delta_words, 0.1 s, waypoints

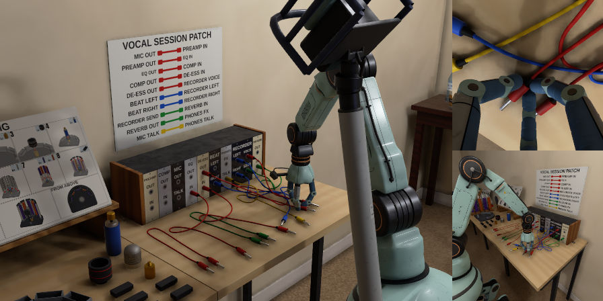R 239 767 1615, 1 100 0, 32 0 95, 12, tips 0 -16 145, 6 8 146, -12 9 145. Base. Camera 782, 0 33 94, 100 0 0

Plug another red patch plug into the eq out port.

R down 1 tipaway 0 open 2t500496502i498494501m496500502 B500500500
